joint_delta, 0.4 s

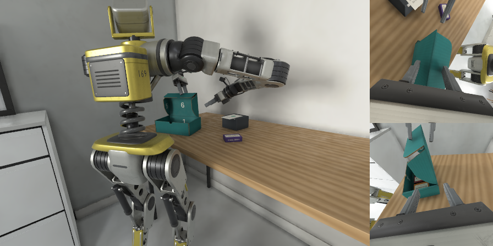R joints 50 66 -64 99 131 -50 -75, 452 -183 167, 17 85 -50, 98 -20 1, 60. L joints 87 10 -83 57 115 -93 -49, 483 -15 226, -36 -36 -86, -93 19 31, 55. Torso joints 425. Base. Camera -561 -407 326, 90 35 -25, 34 -94 -6

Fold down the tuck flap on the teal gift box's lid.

R502499500500498499503500 L491562497637464572557499 B500500500
